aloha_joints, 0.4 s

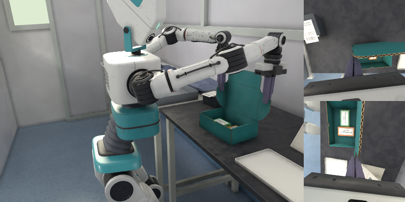R joints 107 18 -103 47 -72 100 -66, 593 -198 189, -6 -2 -100, 99 8 -7, 2. L joints 117 11 -109 72 -60 87 68, 510 46 190, -1 0 -100, 22 -97 0, 2. Torso joints 301. Base. Camera -151 -1085 575, 24 92 -32, 96 -27 -5
[2.036, 0.195, -1.905, 1.252, -1.055, 1.515, 1.188, 0.01, 1.874, 0.312, -1.796, 0.826, -1.258, 1.739, -1.158, 0.01, 0.301, 0.000, 0.000, 0.000]

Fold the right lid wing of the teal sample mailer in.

[2.030, 0.194, -1.903, 1.244, -1.043, 1.522, 1.191, 0.00, 1.924, 0.396, -1.845, 1.012, -1.215, 1.664, -0.771, 0.00, 0.301, 0.000, 0.000, 0.000]
